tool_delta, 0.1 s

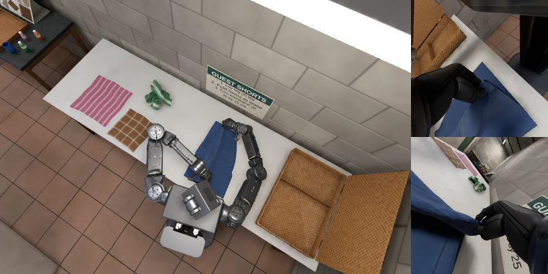R 183 1476 621, -15 96 25, -82 -26 51, 0, tips 15 39 102, 21 51 106, 3 52 105, -11 45 103, -23 46 92. L 22 1407 236, -25 96 15, -81 -29 51, 0, tips 15 -39 101, 16 -52 106, 3 -47 105, -10 -44 103, -24 -45 92. Base. Camera 1583, 3 94 34, 100 -3 0

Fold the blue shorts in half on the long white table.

R502512503500500500499t502523486i496481492m501489495r500500500l500500500 L500501500t503478487i501522491m500507497r500500500l500500500 B498491500
